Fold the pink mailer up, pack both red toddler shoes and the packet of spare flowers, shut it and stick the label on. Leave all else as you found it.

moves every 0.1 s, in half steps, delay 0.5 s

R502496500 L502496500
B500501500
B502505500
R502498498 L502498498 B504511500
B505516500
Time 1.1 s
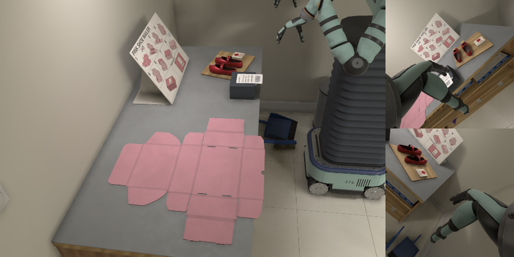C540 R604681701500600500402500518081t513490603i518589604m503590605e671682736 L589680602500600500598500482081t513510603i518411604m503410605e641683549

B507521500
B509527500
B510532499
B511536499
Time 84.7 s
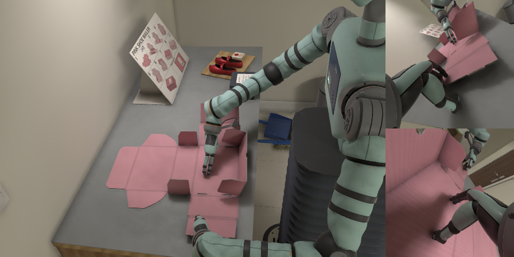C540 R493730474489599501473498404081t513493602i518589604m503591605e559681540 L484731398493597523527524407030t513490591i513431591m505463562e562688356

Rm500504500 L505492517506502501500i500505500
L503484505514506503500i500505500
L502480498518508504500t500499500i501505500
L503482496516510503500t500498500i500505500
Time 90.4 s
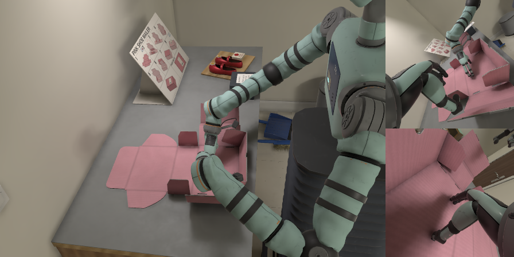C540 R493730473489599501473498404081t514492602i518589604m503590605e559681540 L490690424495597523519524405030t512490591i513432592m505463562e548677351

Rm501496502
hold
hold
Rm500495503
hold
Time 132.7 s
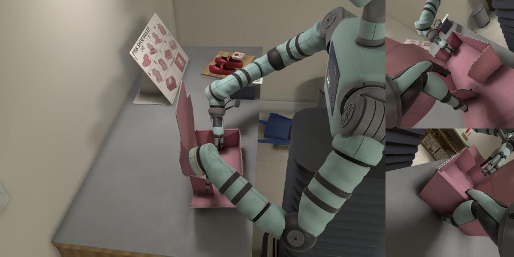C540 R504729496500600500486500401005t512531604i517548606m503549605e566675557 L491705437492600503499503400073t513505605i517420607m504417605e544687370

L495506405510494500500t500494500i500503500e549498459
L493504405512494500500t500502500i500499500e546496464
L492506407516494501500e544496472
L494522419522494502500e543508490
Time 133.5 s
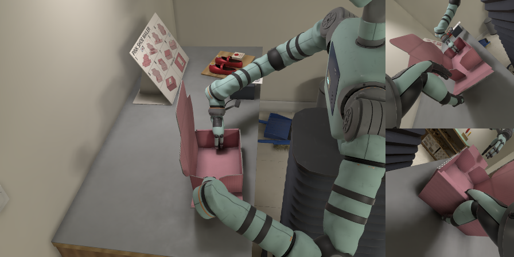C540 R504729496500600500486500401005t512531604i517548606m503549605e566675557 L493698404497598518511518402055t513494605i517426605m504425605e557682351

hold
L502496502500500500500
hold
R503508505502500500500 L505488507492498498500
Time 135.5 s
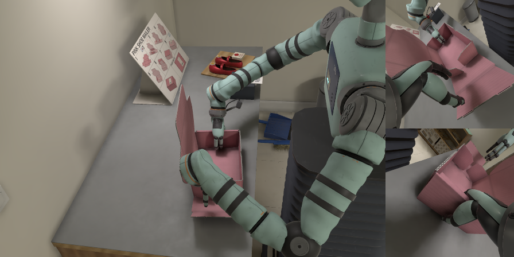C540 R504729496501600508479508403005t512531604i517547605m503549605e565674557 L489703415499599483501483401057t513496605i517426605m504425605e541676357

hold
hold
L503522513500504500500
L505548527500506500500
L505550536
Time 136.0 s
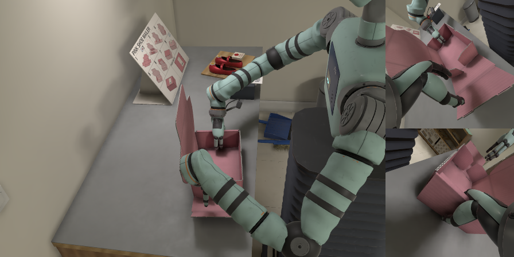C540 R504729496501600508479508403005t512531604i517547605m503549605e565674557 L489703415499599483501483401057t513496605i517426605m504425605e541676357

L506538542500502502500
L504520550500502502500e496520540
L503506558e485514542
Rt503514495i499488496m501494497 L496498560e479506543
L491492553e478500538
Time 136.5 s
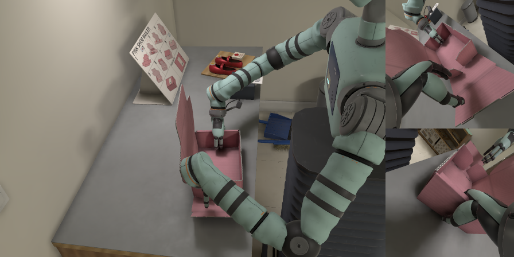C540 R504729496501600508479508403005t512531604i517547605m503549605e565674557 L489708417499599483498483401057t513496605i517426605m504425605e542679360

L498470522506500501500e486494509
L508446489512500500500m499499500e499488475
L514442462516496499500e515490454
R502508502 L518450440520490500500
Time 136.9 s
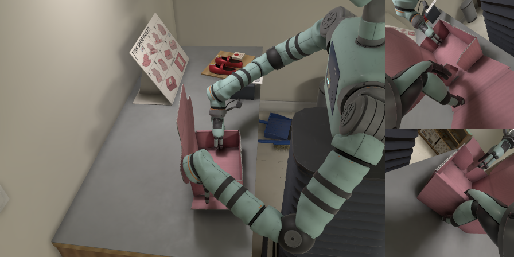C540 R504729496501600508479508403005t512531604i517547605m503549605e565674557 L490714430498599483497483401057t513496605i517426605m504426605e540684370

L522468423522486500500
L523486409522484500500e577508440
L522500402520486500500m501500500e584510450
L522506400518486500500e582506456
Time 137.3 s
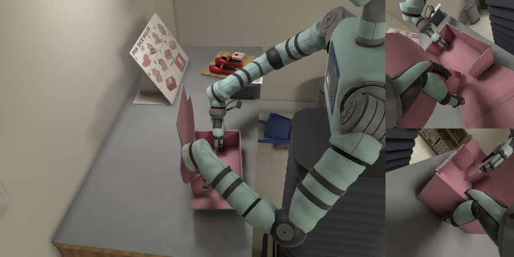C540 R504729496501600508479508403005t512531604i517547606m503549605e565674557 L489708433498599488497488401057t513496605i517426605m504426605e539682370

L523508398518486502500e581504463
L520512400518486502500e575502472
L514524413522490502500e563508490
L508534430525492505500e548514506
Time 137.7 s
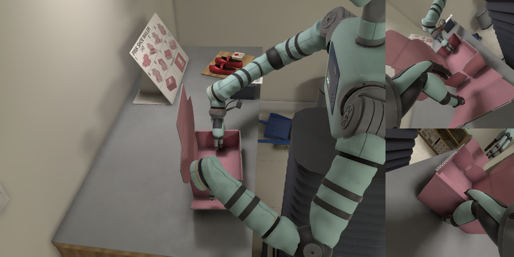C540 R504729496501600508479508403005t512530604i517546606m504549605e565674557 L494701417498600504507504400058t513496605i517426605m503425605e551683356

L504524460516494503500e527512508
hold
L502498500
hold
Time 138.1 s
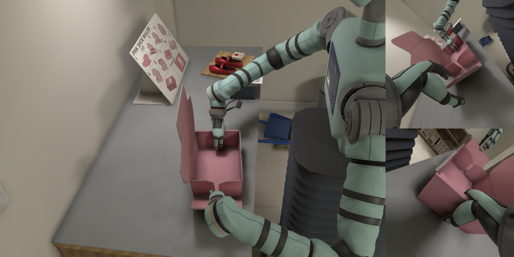C540 R504729496501600508479508403005t512530604i517546606m504549604e565674557 L498704393495598521518522404058t513496605i517426605m504425605e572685348

L501500504500500500500
L498516520508502502500
L498530540514504503500
L499522553514504503500
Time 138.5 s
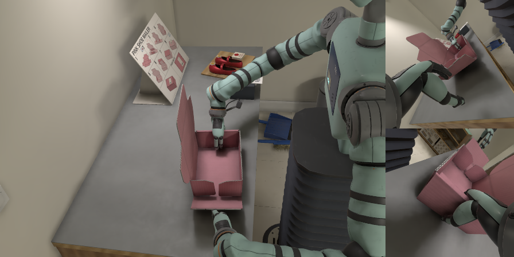C540 R504729496501600508479508403005t512530604i517546606m504549604e565674557 L499708386492595531521532407058t513496605i517426605m504425605e575686349

L503504558512506502500
L504480560
L504462560502504502500e491508516
L504454562502506500500e483506515
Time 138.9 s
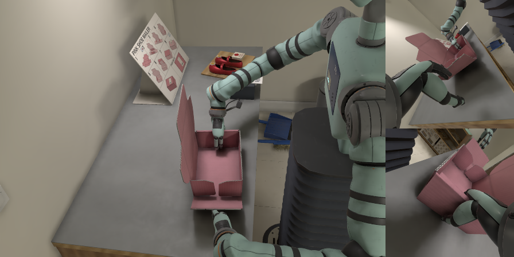C540 R504729496501600508479508403005t512530604i517546606m504549604e565674557 L499710388492594533520534408058t513496605i517426605m504425605e575687351

L503456566502508500500
L502466570502512500500
L502478572500516500500
L499488573500516500500
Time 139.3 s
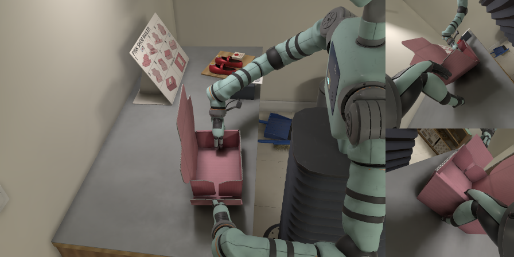C540 R504729496501600508479508403005t512530604i517546606m504549604e565674557 L499710402492591541516542411058t513496605i517426605m504425605e574692358

L499496575502518500500m499500500e462508537
L501506576502518500500e467510544
L501518574500514500500e474510546
L503532566496508501500e487512546
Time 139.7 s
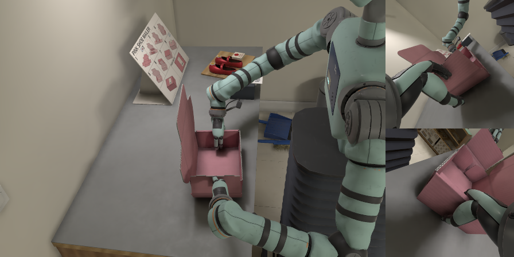C540 R504729496501600508479508403005t512530604i517546606m504549604e565674557 L499703417495591542509542410058t513496605i517426605m504425605e567692361

L505538556492504500500e495514544
L505524534i501498500m501500500
Li500499500
L502500502
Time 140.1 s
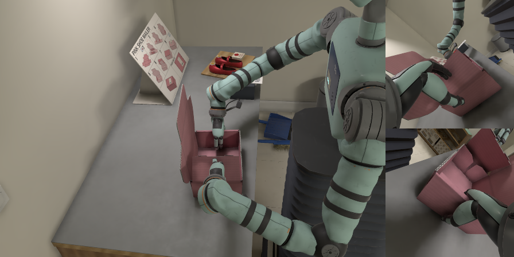C540 R504729496501600508479508403005t512530604i517546606m504549604e565674557 L499703431500590543498543410057t513496605i517426605m503425605e561693367

Lt501496500
Rt504515495i500488495m500495498 L502502502498500502500t501493500i500503500m500502500
L500510500489500502500t501491500i500504500m500503500
L500516498481500502500
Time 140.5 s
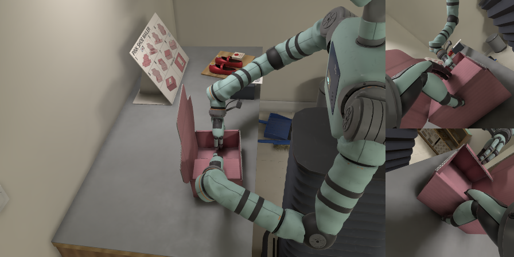C540 R504729496501600508479508403005t512530604i517546606m504549604e565674557 L500710442502592539494540408061t512499604i518425605m503426605e559696376

L500520498475500501500t500493501
L498520498475500501500t500492500i500505500m500505500
L499518496479500502500t500493500
L501516494483498503500i500505500m500504500
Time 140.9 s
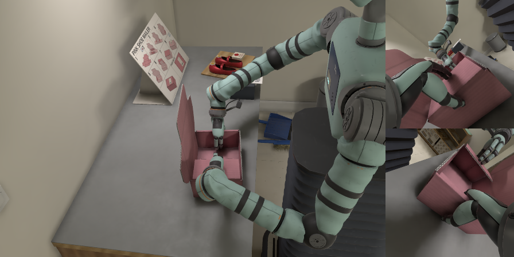C540 R504729496501600508479508403005t512530604i517546606m503549604e565674557 L500711442501593538494538408060t513498604i518426605m504425605e558696376

L501514494484498501500t500494500i500505500m500505500
L501514494484500501500t500495500i500506500
L501512494485500501500t500495500m500504500
L499510494487500502500t500495500i500505500m500504500
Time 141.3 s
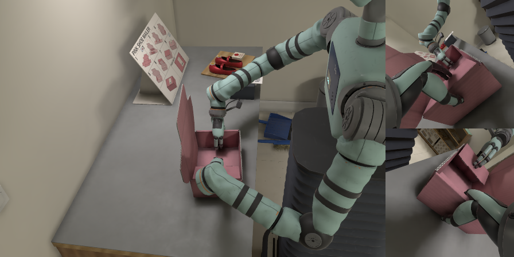C540 R504729496501600508479508403005t512530604i517546606m503549605e565674557 L500715441501597523493523403052t513492605i518428605m504427605e556694375

L499510496487500502500t500495500m500504500
L501508494490500500500t500496499i500505499m500504500
L501506496t500496499i500505499m500504500
L500502498t500496499i500505499m500504500
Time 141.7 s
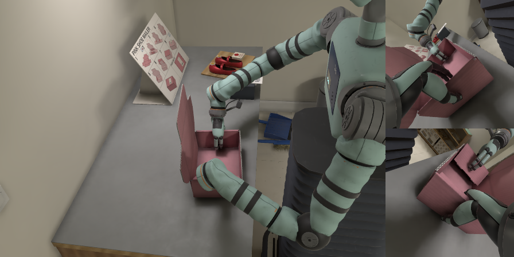C540 R504729496501600508479508403005t512530604i517546606m503549605e565674557 L500719440499599510494510401041t513486604i518433605m504433605e554694374

Lm500504500
R500498500500500500500 L500498500
hold
Lt500498500i500505500m500504500
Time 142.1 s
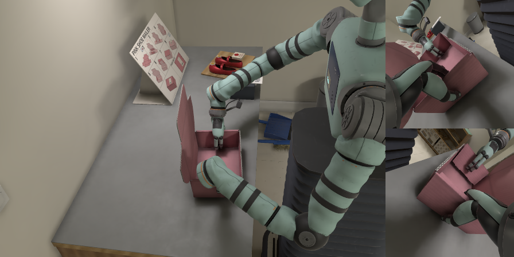C540 R504729496501600508479508403005t512530604i517546606m503549605e565674557 L499721438499600501494501400031t513480604i518437605m504437605e553693374

L502498498t500496500i500505500
Lt500495499i500506499m500504499
Lt500493499i500507499m500505499
Lt501491498i500508498m500506498
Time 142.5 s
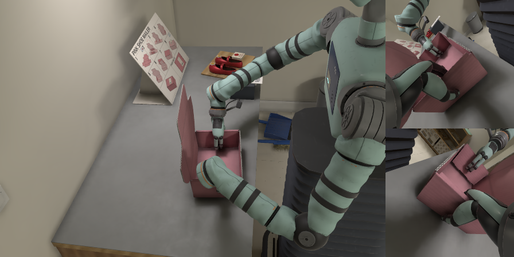C540 R504729496501600508479508403005t512530604i517546606m503549605e565674557 L499721438499600501494501400026t513478603i518439605m504439605e553693374

R502502502t505524489i499482491m501492496 L503500496t501491498
R503504505502500500500t506532483i498477488m501489495 L501502494498502498500t501489497i499509498m500506498
R503506505t506532482i498476487m501489494 L501504494t501489497i499510498m500507498
R501506504502500498500i498475486m500488494 L501504494t501490497i499511498
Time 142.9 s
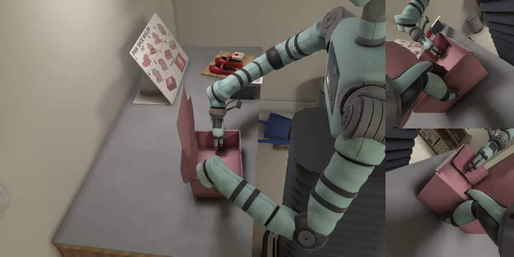C540 R504729496501600508479508403005t512530604i517547606m503549605e565674557 L499721438499600501494501400025t513477604i518440605m504440605e553693374

L501504494t501490497i500512497m500508498
R503504505 L501504494t501490497i500512497
L501506496t501490497i500513496m500508498
L501506496t501490497i499513496m500508497
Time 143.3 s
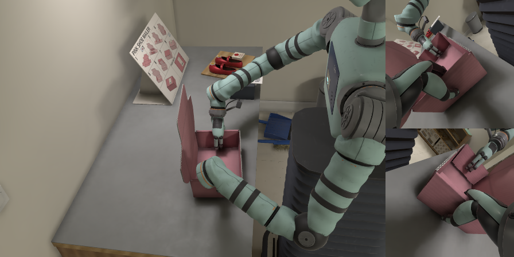C540 R504729496501600508479508403004t512532604i518547606m504549605e565674557 L499722438500600500493500400021t513474603i518441605m503441605e553693374

L503506495t501490497i499513496
Lt501489496i499513496m501508497
L501504496t502489496i500514496
Lt502489496
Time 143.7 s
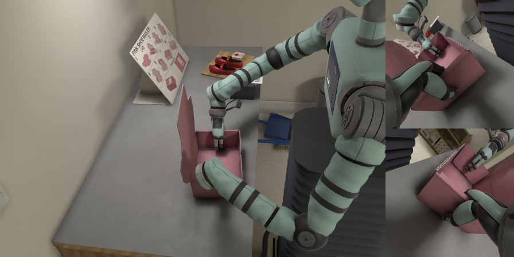C540 R504729496501600508479508403004t512532604i518547606m503549605e564674557 L499722437500600501493501400016t513471602i518442605m503442605e553693373

Lt502489496i500514495m500508497
Lt502488496i499515495
Lt502485495i499517494m500510497
L502506498
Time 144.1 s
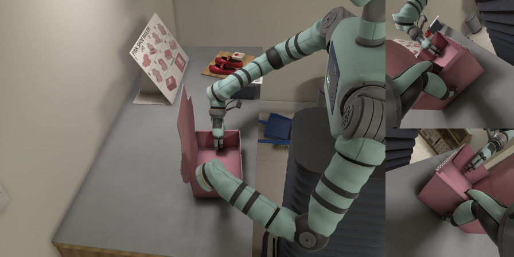C540 R504729496501600508479508403004t512532604i518547606m503549605e564674557 L499723436500600501493501400012t513469602i517444605m503444604e553693373

L502512498t502483493i500518493m500511497
L502518498
L502522500t503481491i499518493m500510497
L502524500t503480491
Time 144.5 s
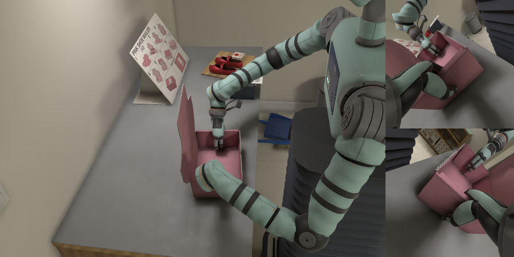C540 R504729496501600508479508403004t512532604i518547606m503549605e564674557 L499723436500600501493501400011t513468601i518445604m503444604e553693373

L502528500t503478489
L502528500t503477488i500516494m501508497
hold
Lt504476487i502516493
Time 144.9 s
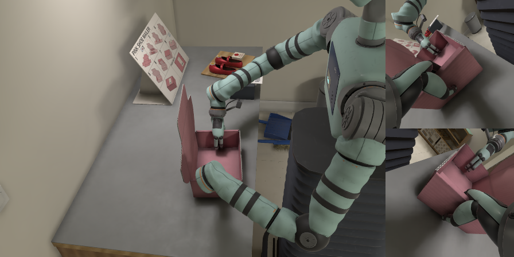C540 R504729496501600509479509403004t512532604i518547606m503549605e564674557 L499725436500600501493501400003t513466601i518451603m503450603e554693373

L500518500
Li503514495m500507499
Li503508500m500509500
hold
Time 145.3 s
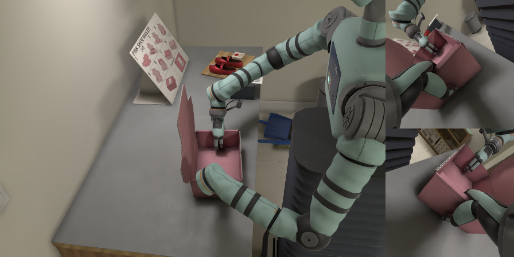C540 R504729496501600509479509403004t512532604i518547606m503549605e564674557 L499726436500600501493501400003t513467602i515451603m503451603e554693374

Li502509499m501509500
Li502509499m502509500
Li502509499m502510499
Li502509499
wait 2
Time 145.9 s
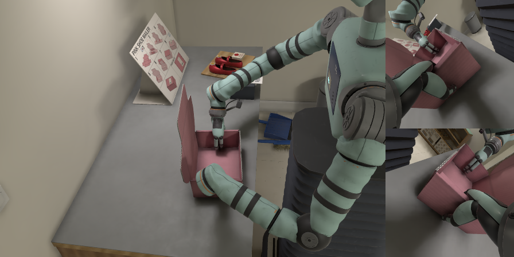C540 R504729496501600509479509403004t512532604i518546606m503549605e564674557 L499727436500600501493501400003t513465601i516449605m503449606e554693374

hold
L505520505
L505526505
L505530503
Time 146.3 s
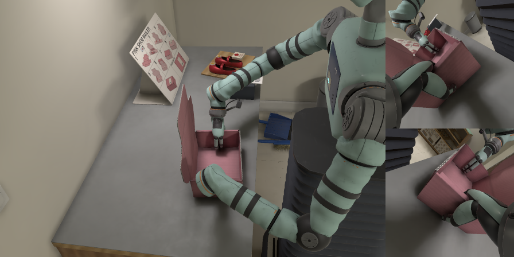C540 R504729496501600509479509403004t512532604i518546606m503549605e564674557 L499727435499600501493501400003t514464600i521448607m505448609e554693374

L505534503
hold
L504530503
hold
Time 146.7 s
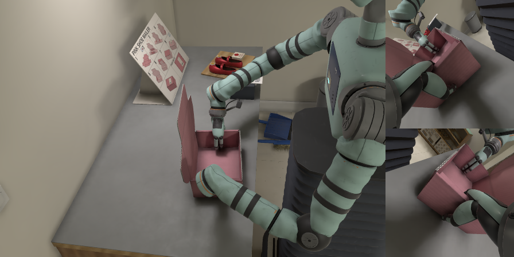C540 R504729496501600509479509403004t512532604i518546606m503549605e564674557 L499727435499600501493501400003t514464600i522449608m505449609e555694374

hold
Rt507531483
hold
Lt500501502i495510497m499510495
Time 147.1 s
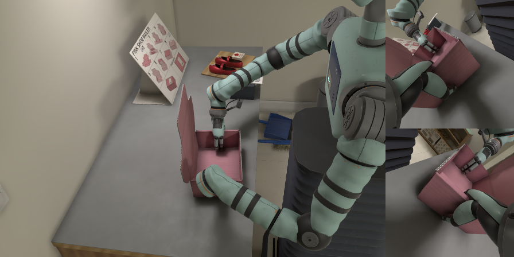C540 R504729496501600509479509403004t512532604i518547606m503549605e564674557 L499728436499600501493501400003t514465600i522449608m505449609e555694374

Li495513496m499511495
Lm499511495
Lt500497500
hold
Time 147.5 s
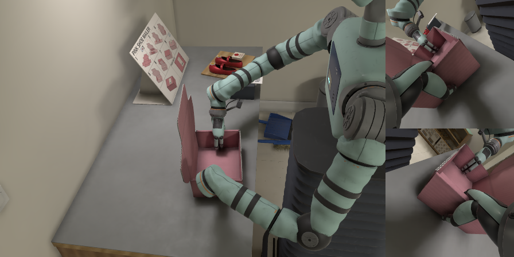C540 R504729496501600509479509403004t512532604i518547606m503549605e564674557 L499728436499600501493501400003t514465601i522449608m505449609e555694374

hold
hold
hold
Rt505520492i498484493m501492497 Lt500497499i499505498m500504498
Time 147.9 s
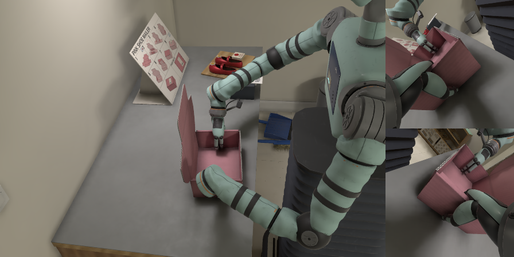C540 R504729496501600508479508403004t512532604i518547606m503549605e564674557 L499729437500600501493501400005t513471604i519453607m503453607e555694375

Rt501503499i500497499m500499499 Lt500499500i500501500m500501500
Rt500499500i500501500m500501500 Lt500501500i500499500m500499500
Rt500499500i500501500m499501500 Lt500502500i500499500m500499500
Rt500498500i500502500m500501500 Lt500503500i500499499m500498499
Rt500498500i500502500m500502500 Lt500503500i500495500m500497500
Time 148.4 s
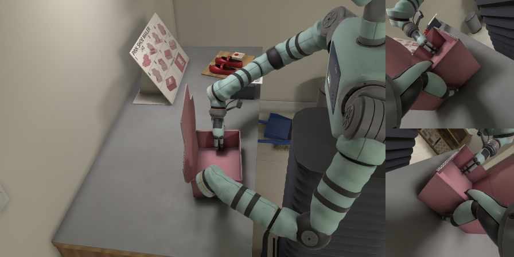C540 R504729496501600508479508403004t512532604i518547606m503549605e564674557 L499729437500600501493501400005t513471604i519454607m503454607e555694375

Rt500492500i500510499m500507500 Lt500508500i500490498m500489499
Rt500486500i500517498m500513499 Lt500513500i500482497m501486498
Rt500483500i500523498m500517500 Lt500517500i499480497m501481498
Rt500484500i499525497m500516500 Lt500516500i499481498m501485499
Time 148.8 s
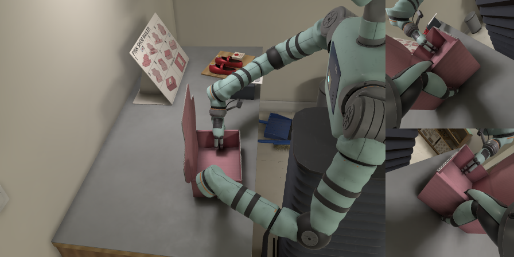C540 R504729496501600509479509403008t512530604i518549606m503552605e564674557 L499729437500600501493501400008t513473604i519452607m503452607e555694375

Ri498520497 Lt500510500i499491500m500491500
Ri498514498m500509501 Lt500503500
Ri500499502m501509501 Lt500499500
Ri501491503m501509501
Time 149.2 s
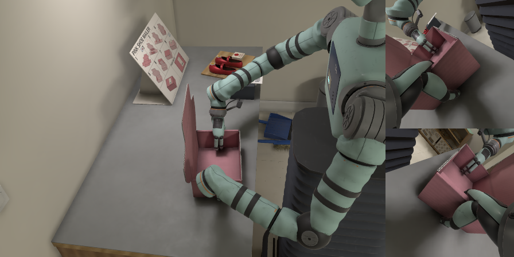C540 R504729497501600509479509403026t512521604i518558605m503560605e564674557 L499729436500600500493500400028t513482604i519442605m503441606e555694375

Ri501489503m501509501
Ri501491501m500508501
Ri500492501
Ri500492501
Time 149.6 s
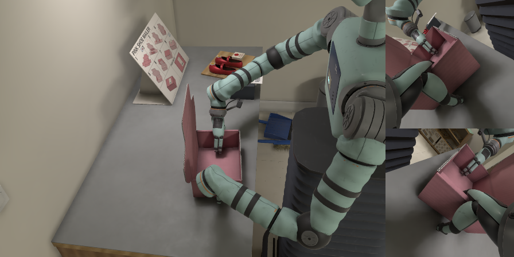C540 R504729497501600509479509403055t512508604i517582602m503570604e564674557 L499729436500600500493500400051t512493604i518429605m504429605e555694375

L501514496
Ri500493500m499504501 L501506496
L501496496
Rm499503501 L501486496e502500500
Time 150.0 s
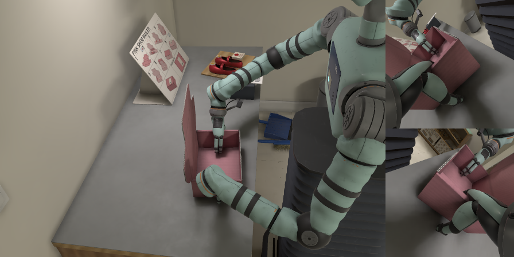C540 R504729497501600509479509403054t512508604i518574605m504574605e564674557 L499729436500600500493500400050t512492604i518429605m504429605e555694375

Ri500496500m499502501 L502480498
Ri500501500 L502476500
Ri500504500m499501501 L502478502
hold
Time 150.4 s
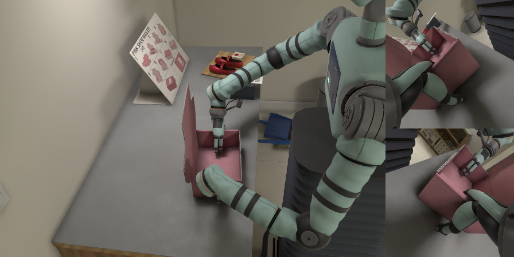C540 R504729496501600508479508403052t512508604i518569605m504576605e565674557 L499729436500600500493500400050t512492604i518429605m504429605e554694374

Rm499500502 L500494500
Ri500503500 L500496500
hold
R499498504500498500500t501495500i500506500m498505501 L502496502t500504500i500497500m500496500
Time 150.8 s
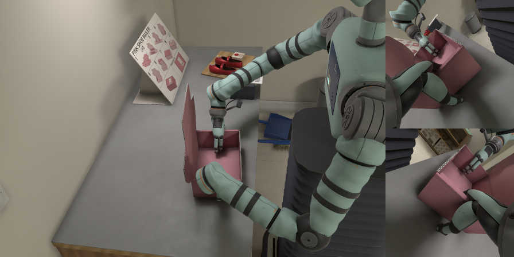C540 R504729496501600508479508402051t512508604i518567605m504575605e565674557 L500724436500600500493500400050t512492604i518429605m504429605e554693373

R499476504494488501500t501490500i500510500m498513500 L502486502t500510500i500491500m500490500
R500452502490482500500t500485500i500515500m498520499 L500474500t500515500i500486500m500485500
R502436500490484500500t500486499m500512499 L502462500t500516499i500487500m500485500
R504428499494488501500i500508499m501504499 L504446499
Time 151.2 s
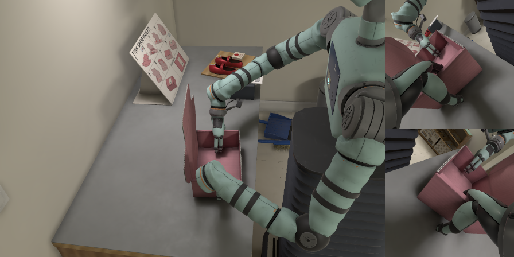C540 R504729496501600508480508402053t512508604i518570605m504575605e565674557 L499724436500600500493500400050t512492604i518429605m504429605e554693373

R502418500498494500500i500503499 L504426499i500495499m500495500e469478483
R503422513m501498500 L501424484498500500500e468472477
R508446549504500499500t500499500 L498448449494500501500
R509474567509500498500 L499476434492500500500
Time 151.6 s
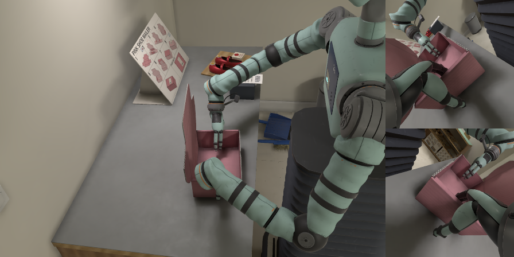C540 R504720497500600501490501401081t513494604i518586605m502592606e563670560 L499719436500600500493500400078t512506604i518415605m503416606e552691371

R507504546507500497500 L501504453494500499500
R504518521 L502518478
R503512507
hold
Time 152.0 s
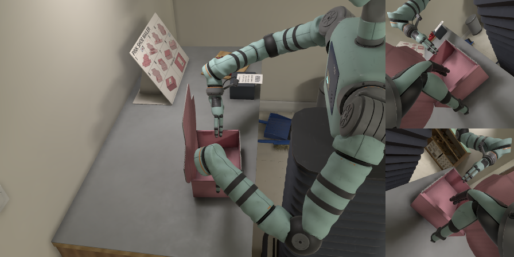C540 R504705502500600502492502400081t513490603i518589604m503590605e563662566 L499705431499600498493498400081t512511603i518411604m503411606e547685364

hold
hold
hold
hold
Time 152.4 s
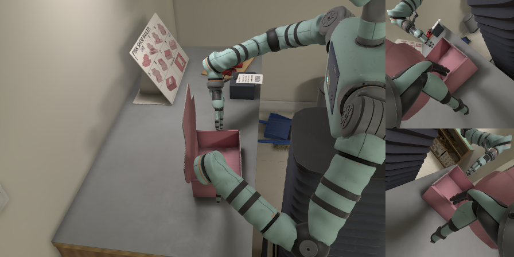C540 R505707509501600505492505400081t513490603i518589604m503590605e565661569 L499707424500600495493495400081t512511603i518411604m503411606e549684360

R504498501 L503498496
R505498503
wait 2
R502506498 L502506500
R502514498 L502514500
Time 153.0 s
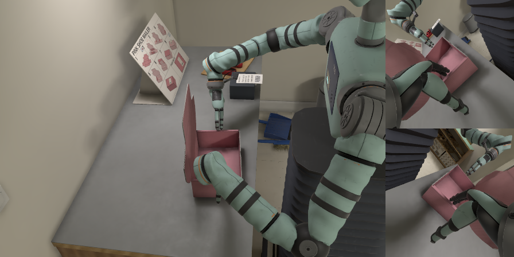C540 R505707508501600505492505400081t513490603i518589604m503590605e565661569 L499707424500600495493495400081t512511603i518411604m503411606e549684360

R502516500 L502516498
R502520502502500500500 L503518496e508512512
R501526504 L500522498e508514512
R501528504 L498526498e506510509
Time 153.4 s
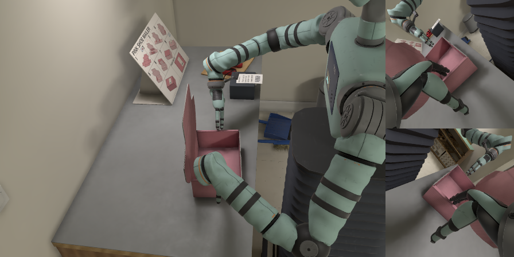C540 R506707509501600505492505400081t513490603i518589604m503590605e565661569 L499707424500600495493495400081t512511603i518411604m503411606e549684360

R499528504 L498526498
Rm501499503 Lm502502503
Rm501498504 Li500501500
L498522500488502498500m502503504
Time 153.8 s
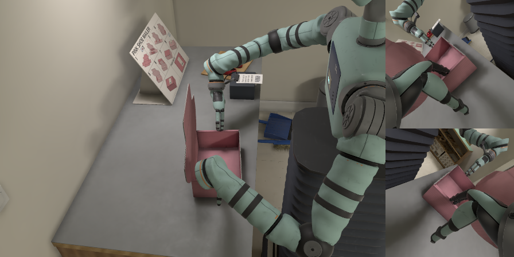C540 R506709509499600503492503400081t513490603i518589604m503590604e566662568 L499709424499600498493498400081t512511603i518411604m502409604e550686361

hold
R500524502m501497504 Lm503503504
Lm503504504
Lm503504504
